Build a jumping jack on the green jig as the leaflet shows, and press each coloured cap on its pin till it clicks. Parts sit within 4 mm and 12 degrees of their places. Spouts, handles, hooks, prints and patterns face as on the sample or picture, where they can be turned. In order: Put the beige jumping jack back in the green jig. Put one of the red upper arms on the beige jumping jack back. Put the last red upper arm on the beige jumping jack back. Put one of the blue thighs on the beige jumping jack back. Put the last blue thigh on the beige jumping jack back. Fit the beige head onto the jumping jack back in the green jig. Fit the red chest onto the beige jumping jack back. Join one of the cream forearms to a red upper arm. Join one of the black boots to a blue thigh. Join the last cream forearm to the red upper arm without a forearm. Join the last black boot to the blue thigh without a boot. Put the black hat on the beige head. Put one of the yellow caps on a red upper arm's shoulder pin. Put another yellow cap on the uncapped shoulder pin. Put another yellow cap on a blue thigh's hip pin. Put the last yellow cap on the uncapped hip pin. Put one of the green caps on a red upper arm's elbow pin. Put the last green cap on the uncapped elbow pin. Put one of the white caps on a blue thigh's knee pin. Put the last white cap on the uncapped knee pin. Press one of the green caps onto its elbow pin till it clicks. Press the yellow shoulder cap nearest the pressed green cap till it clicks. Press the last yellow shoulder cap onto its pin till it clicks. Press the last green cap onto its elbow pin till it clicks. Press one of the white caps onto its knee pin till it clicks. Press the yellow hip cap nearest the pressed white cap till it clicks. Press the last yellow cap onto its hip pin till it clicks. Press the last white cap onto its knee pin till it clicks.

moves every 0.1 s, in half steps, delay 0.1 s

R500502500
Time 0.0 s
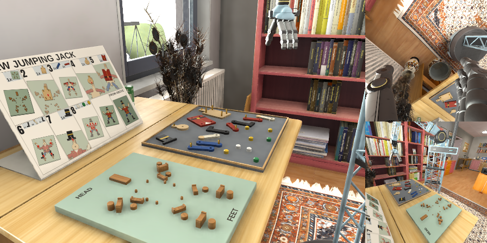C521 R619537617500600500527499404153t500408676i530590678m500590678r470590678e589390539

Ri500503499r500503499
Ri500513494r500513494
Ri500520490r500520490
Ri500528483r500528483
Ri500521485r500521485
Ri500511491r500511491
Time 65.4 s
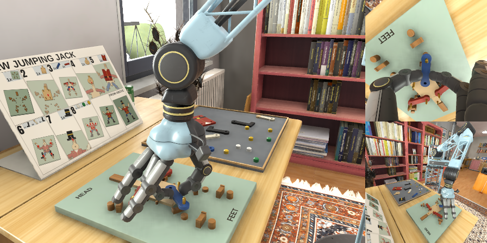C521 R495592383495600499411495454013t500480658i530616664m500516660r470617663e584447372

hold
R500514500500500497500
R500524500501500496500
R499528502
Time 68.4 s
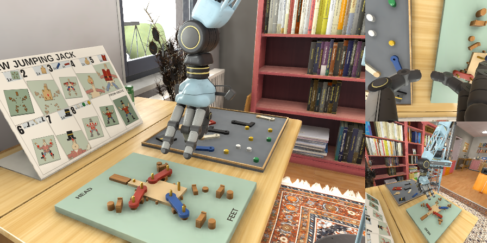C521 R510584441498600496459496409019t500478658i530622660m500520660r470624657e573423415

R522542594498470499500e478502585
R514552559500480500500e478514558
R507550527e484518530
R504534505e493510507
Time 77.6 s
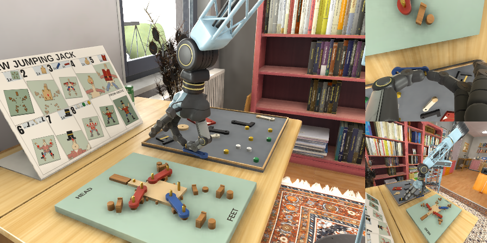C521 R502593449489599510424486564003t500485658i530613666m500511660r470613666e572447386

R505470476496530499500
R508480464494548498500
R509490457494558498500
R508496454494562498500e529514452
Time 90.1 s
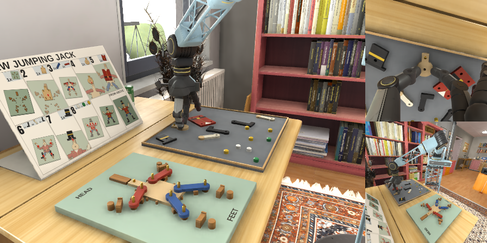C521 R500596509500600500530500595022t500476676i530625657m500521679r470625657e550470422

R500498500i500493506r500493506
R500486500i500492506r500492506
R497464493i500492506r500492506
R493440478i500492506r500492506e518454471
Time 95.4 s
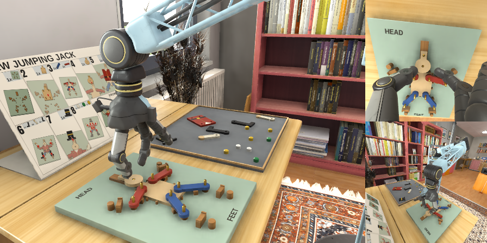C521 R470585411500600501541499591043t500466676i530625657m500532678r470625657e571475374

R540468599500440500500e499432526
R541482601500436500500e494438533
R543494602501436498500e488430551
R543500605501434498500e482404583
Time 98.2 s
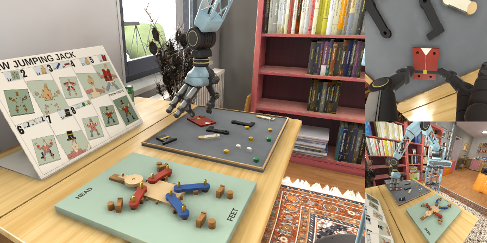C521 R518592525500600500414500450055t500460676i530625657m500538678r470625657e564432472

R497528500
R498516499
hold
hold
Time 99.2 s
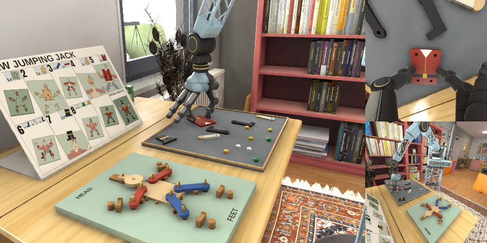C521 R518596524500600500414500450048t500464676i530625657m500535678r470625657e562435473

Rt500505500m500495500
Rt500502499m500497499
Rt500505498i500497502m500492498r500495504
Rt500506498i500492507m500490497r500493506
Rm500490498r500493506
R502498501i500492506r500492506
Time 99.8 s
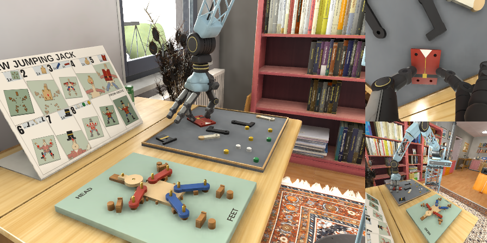C521 R518596524500600500414500450046t500465676i530622660m500534678r470621660e562435474

R502486501i500492506r500492506
R499468494500502500500i500492506r500492506e513468475
R496446482500510500500i500492505r500492505
R488442455500526500500i500493505r500492505
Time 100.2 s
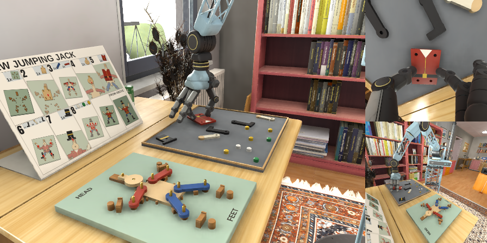C521 R518593524500600500413500450046t500465676i530612667m500534678r470612667e563433472

R480452417500548500500i500496502r500492505
R472468387500564500500i500496502r500492505
R468478372500572497500i500500499r500493504e502486366
R468482372500574497500e504496363
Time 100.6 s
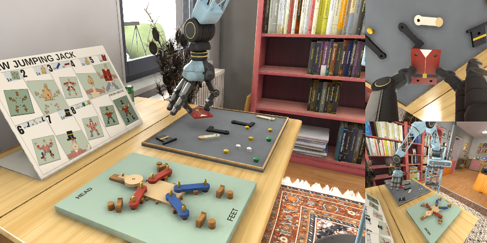C521 R514583510500600500402500478046t500465676i530603673m500534678r470602673e565426456

R470486373500574500500e511500368
R472490374500574500500e518502375
R471492376500572500500e520508382
R469494378500572500500e522512386
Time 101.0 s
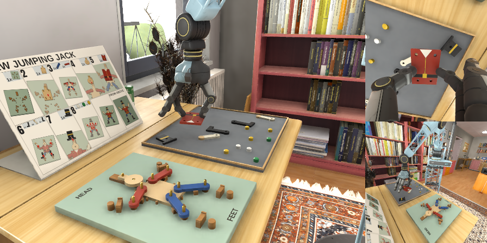C521 R508579484500600500405500530046t500465676i530601675m500534678r470598675e566428430

R470496380500572500500e524516390
R471496379500572500500e527520394
R471500381499570502500e530524399
R471502381499568502500
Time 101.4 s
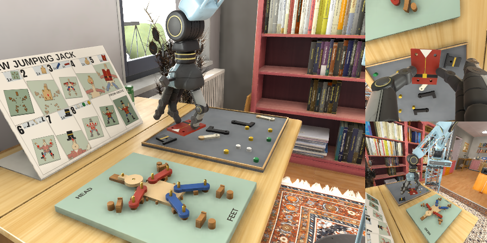C521 R501578459500600501432500573046t500465676i530601674m500534678r470598675e570433407

R472502384500568500500
R472502384500568500500
R472502384499568502500e532534420
R472504387499568502500e532536424
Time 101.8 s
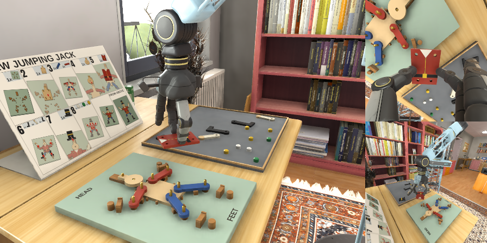C521 R495577435500600501475499597046t500465676i530601674m500534678r470598675e575440388

R472506387499566502500e532536432
R473512390500564500500e529540439
R475518394498562499500e527544445
R479526412499552502500
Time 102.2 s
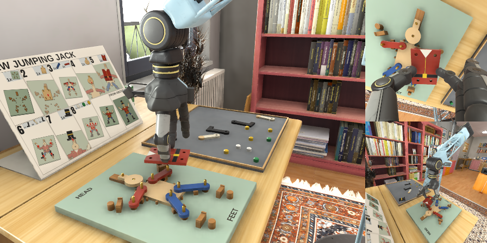C521 R490578412500600501521499598046t500465676i530601674m500534678r470598675e581450373

R485536445499534502500
R494532474499516502500
R497520493
hold
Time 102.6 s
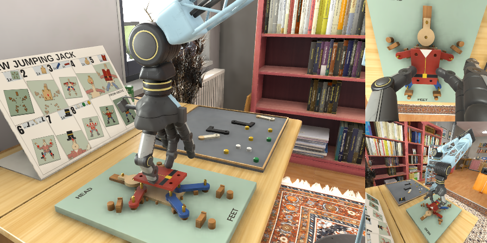C521 R486584399500600501547499589046t500465676i530601674m500534678r470598675e582459367

hold
hold
hold
hold
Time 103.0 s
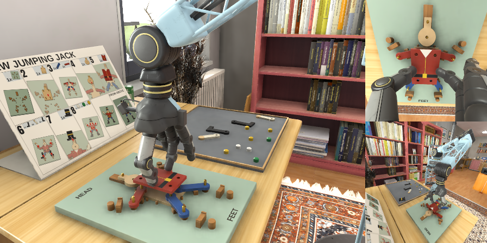C521 R486585399500600501547499588046t500465676i530601674m500534678r470598675e582459367

R499500502
hold
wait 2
R499506502500502500500
R500510503
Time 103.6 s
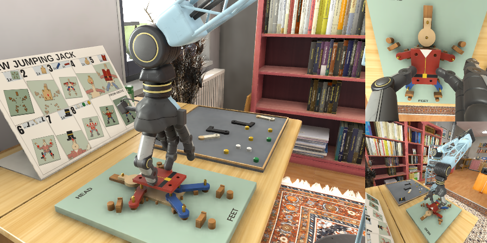C521 R486584399500600501547500589046t500465676i530601674m500534678r470598675e582459367

R502512501
R500510500
R500508500
hold
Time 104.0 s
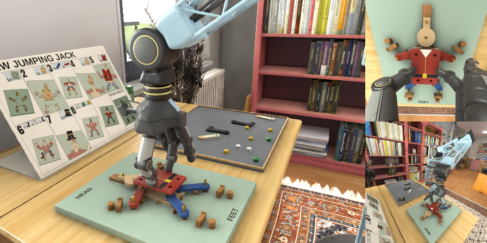C521 R486586399500600501547500588046t500465676i530601674m500534678r470598675e582460367

hold
hold
R500512500
R500522500
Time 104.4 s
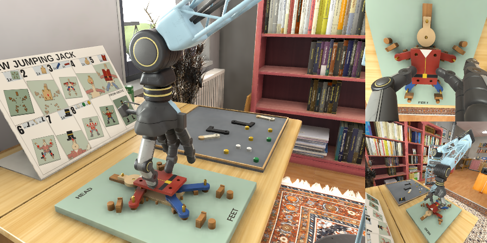C521 R486587399500600501547500588046t500465676i530601674m500534678r470598675e581460367

R500520500
hold
hold
hold
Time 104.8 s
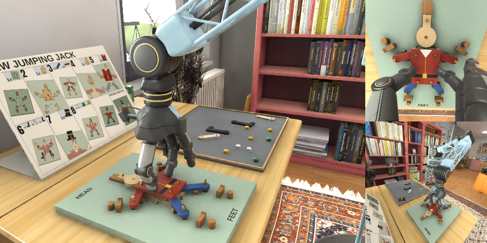C521 R486589399500600501547499588046t500465676i530601674m500534678r470598675e581462367

Ri500506497
R500500500t500503499i500513491m500494498r500506496
Rt500498500i500518487m500500499r500518488
R499496502t500494500i500512491m500504500r500520487
R499480502t500494500i500511491m500505500r500519487
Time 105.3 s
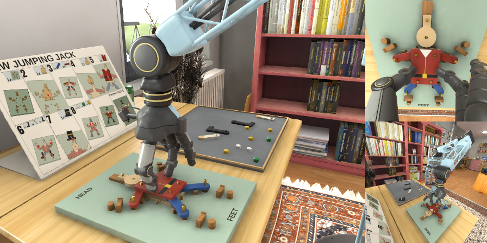C521 R486589399500600501547500588046t500465676i530612667m500534678r470604671e581462367

R500460500i500508493r500511491e514470498
R501452498r500506494e517466497
R500458500e514466500
R500476500r500505496e509476501
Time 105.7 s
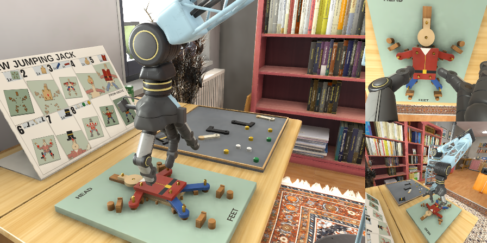C521 R486582399499600501547500588056t500459676i530623658m500539678r470621660e583458367

Rr500505496e504488501
R500502500
hold
hold
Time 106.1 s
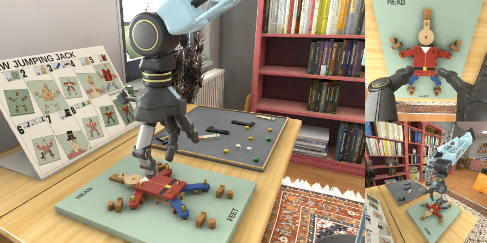C521 R486579399500600501547500588057t500459676i530624657m500539678r470624658e583456367

Rt500492503m500508503
Rt500475505m500524504
Rt500459503m500540502
Rt500457498m500540498
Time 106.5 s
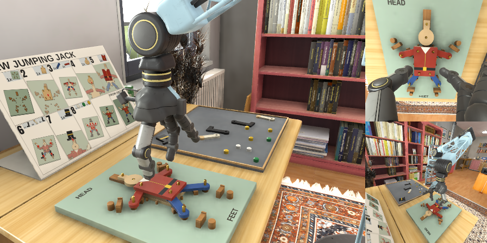C521 R486579399500600501547500588074t500451679i530624657m500548681r470624657e583456367

Rt500472496m500529496
Rt500485496
Rt500492497
hold
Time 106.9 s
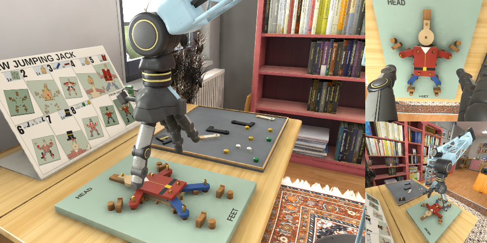C521 R486579399500600501547500588153t500412678i530624657m500589679r470624657e583456367

R502502501t500499499m500499500
R511502513t500504499m500495499
R522504528t500508500m500492500
R536504550500502500500t500510499m500490499
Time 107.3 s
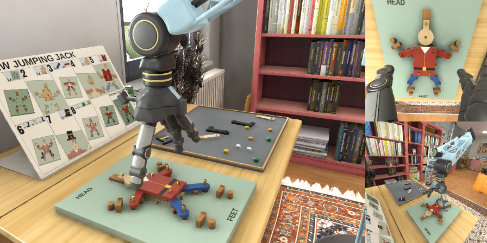C521 R487579400500600501547499588153t500410676i530624657m500588679r470624657e584456367

R547506565t500510500m500490500e509466509
R558508578501504498500t500509499m500490499e506464512
R564510582t500507500m500490500e506462516
R565508588501504498500t500506500m500490500e502460521
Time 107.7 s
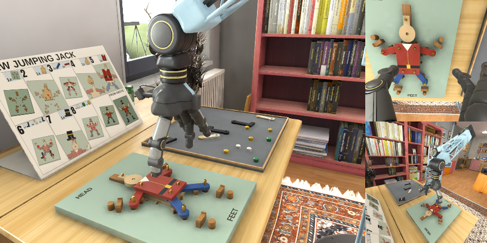C521 R496580412500600501549500587130t500422676i530624657m500575678r470624657e584450369

R565510588501504498500t500506500m500489500e500462524
R563508587501504498500t500507500m500489500e499462526
R566510586501504498500t500508499m500489500e496468527
R565508588501504498500t500508499m500489500e494468530
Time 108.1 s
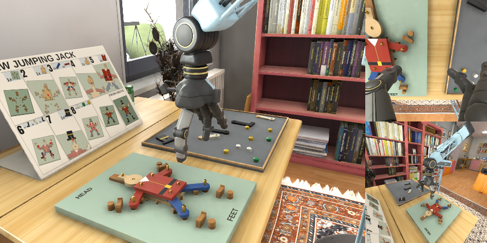C521 R509581429500600501551499586110t500429676i530624657m500562678r470624657e583444374

R564508590501504498500t500508500m500488500e490470535
R563508587501504498500t500508500m500488495e491470537
R565508588501504498500t500509500m500488490e488472541
R566510586501504498500t500510500m500489486e485476541
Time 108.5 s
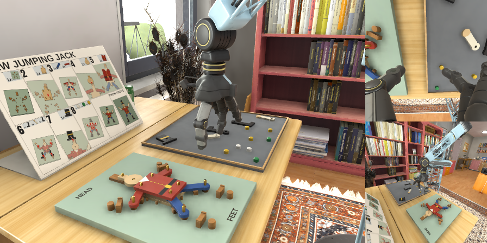C521 R523583447500600501553499585086t500438676i530624657m500547677r470624657e580439382

R565510588501504498500t500510500m500490487
R563510587501504498500t500509499m500491492
R565510588t500510493m500490496
R566510586501504498500t500511488m500491499e481484550
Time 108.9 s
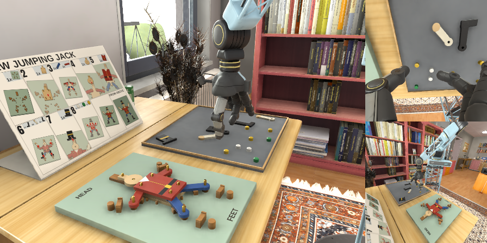C521 R536584465501600501555499583061t500448676i530624657m500533661r470624657e575435392

R566510586t500511484m500490499e480490552
R563510587503504500500t500510488m500495500e479490557
R565510588503504500500t500509493m500495500e479490564
R565510588501504498500t500507497e478492565
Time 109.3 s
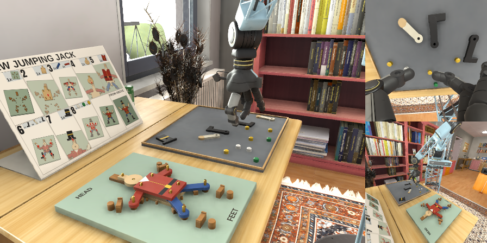C521 R550586482501600501557498582036t500463660i530624657m500522660r470624657e569434405

R565510588501504498500t500506500e478496568
R563510587501504498500t500505501e479498571
R565510585500504500500t500507501e479500574
R565510585500504500500
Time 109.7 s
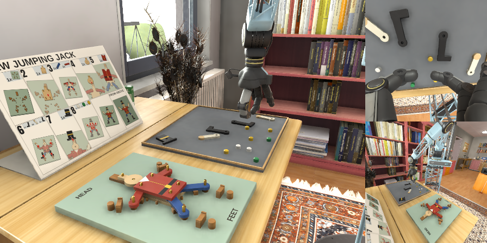C521 R563587500502600502559498580026t500471658i530624657m500520660r470624657e563435420

R563512584501504498500t500505500
R558514578503504500500t500500499m500498499
R554514573t500502498i500496503m500494497r500498502e490510566
R551516566501502498500t500502500i500501500m500501500r500500499e489514561
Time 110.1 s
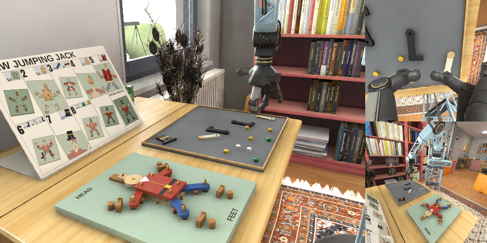C521 R576589517502600502561498579020t500476658i530624657m500519660r470624657e559438438

R544522559501502498500t500502500i500500501m500498500r500499500e489516556
R530526541t500502501i500502498m500503502r500502498e491514543
R517526522500502500500t500501500m500502501r500503497
R507516507i500501499r500503497
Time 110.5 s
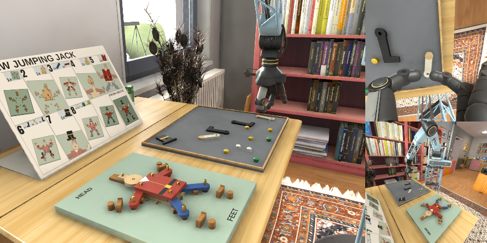C521 R585593529502600502562497578017t500478658i530625657m500517659r470620661e555443451

R502508501i500505496r500505496
Ri500505496
Ri500502498r500505496
Rr500503497
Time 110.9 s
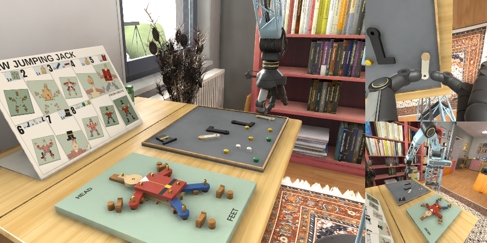C521 R585595530502600502563497578018t500478658i530625657m500519660r470622659e555445453

Ri500501499
R500508500
R500522500
R500532500
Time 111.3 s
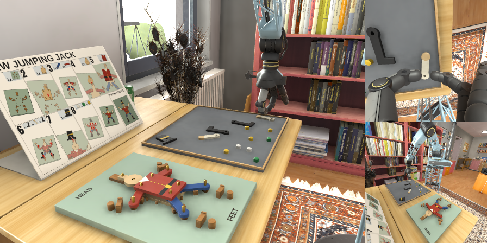C521 R585595530502600502563497578018t500478658i530623659m500519660r470625657e555445453

R500532500
R500522500
hold
R500504500
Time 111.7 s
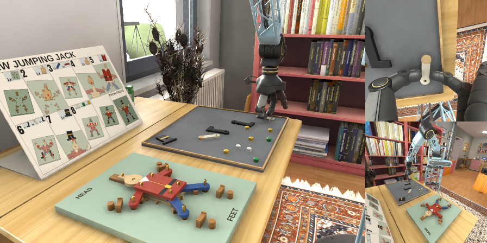C521 R585601530502600502563497578018t500478658i530624658m500519660r470625657e553450455

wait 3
Rt500502500i500501499m500498500
Rt500505500m500495500
hold
Rt500504500m500495500
